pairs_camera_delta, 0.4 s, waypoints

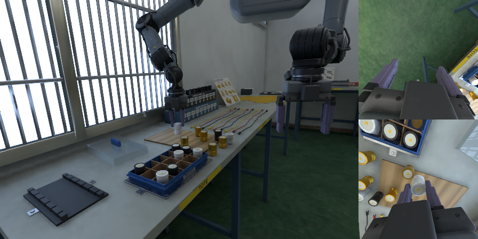R -7 17 861, 6 97 23, -99 4 11, 34. L 322 22 516, 6 97 23, -96 -1 27, 94. Base. Camera 332, -6 -97 -24

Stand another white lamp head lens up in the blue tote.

R: position x=-56 y=+42 z=-148 rotation rx=+0.0 ry=-0.1 rz=+0.1 grip=-34 | L: position x=+0 y=+0 z=+0 | base forward=+0 left=+0 turn_left=+0.0
